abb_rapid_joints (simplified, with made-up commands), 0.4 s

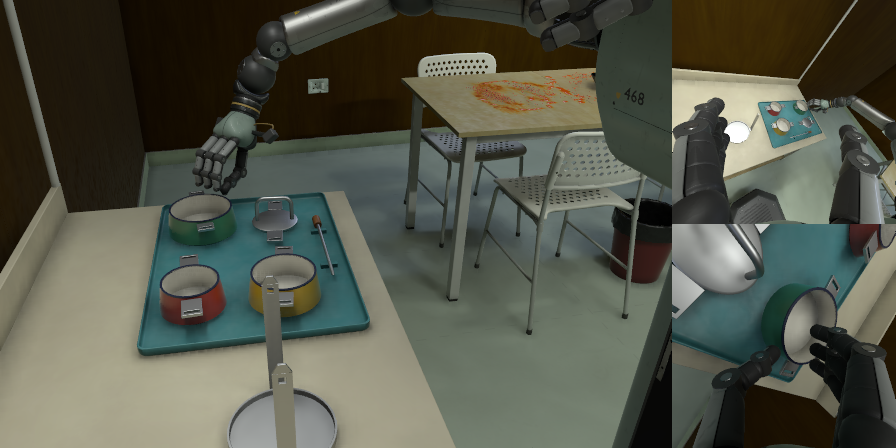R joints 96 66 -122 61 -37 37 58, 634 -537 73, 42 39 -82, 60 56 58, 34, tips 0 -13 145, 23 38 147, 0 38 147, -23 38 147. L joints 117 72 -50 143 -67 16 -104, 412 130 531, 66 -62 -43, -50 -79 37, 126, tips 0 76 145, 23 -74 147, 0 -74 147, -23 -74 147. Torso joints 769. Base. Camera 700 544 565, -24 -84 -48, -96 27 0
T_ROB_R: MoveAbsJ [95.9,65.8,-121.6,61.2,-37.3,36.9,58.4], v10, fine, tool0;
T_ROB_R: g_MoveTo 33.5;
T_ROB_R: Set_thumb [0.0,-13.3,144.9];
T_ROB_R: Set_index [23.0,37.9,146.6];
T_ROB_R: Set_middle [0.0,37.9,146.6];
T_ROB_R: Set_ring [-23.0,37.9,146.6];
T_ROB_L: MoveAbsJ [116.9,71.9,-50.1,143.2,-67.1,15.9,-103.6], v10, fine, tool0;
T_ROB_L: g_MoveTo 126.1;
T_ROB_L: Set_thumb [0.0,75.8,144.9];
T_ROB_L: Set_index [23.0,-74.1,146.5];
T_ROB_L: Set_middle [0.0,-74.1,146.5];
T_ROB_L: Set_ring [-23.0,-74.1,146.5];
Set_torso [769.3];
Set_base [0.0,0.0,0.0];

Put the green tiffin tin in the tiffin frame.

T_ROB_R: MoveAbsJ [93.6,65.5,-121.1,60.3,-35.6,37.0,58.5], v40, fine, tool0;
T_ROB_R: g_MoveTo 33.7;
T_ROB_R: Set_thumb [0.0,-13.5,144.9];
T_ROB_R: Set_index [23.0,38.6,146.7];
T_ROB_R: Set_middle [0.0,38.6,146.7];
T_ROB_R: Set_ring [-23.0,38.6,146.7];
